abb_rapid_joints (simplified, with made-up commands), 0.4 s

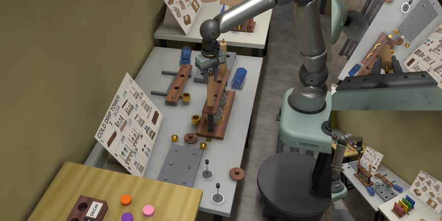R joints 5 10 38 100 -7 71 -101, 435 208 313, 0 0 -100, 71 70 0, 28. Torso joints 418. Camera 178 1348 1217, 28 -69 -67, -95 -30 -8
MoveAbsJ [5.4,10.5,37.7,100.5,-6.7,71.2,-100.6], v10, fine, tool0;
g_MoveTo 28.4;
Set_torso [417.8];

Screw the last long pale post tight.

MoveAbsJ [5.1,11.2,37.6,102.4,-7.3,68.7,-100.4], v50, fine, tool0;
g_MoveTo 0.4;
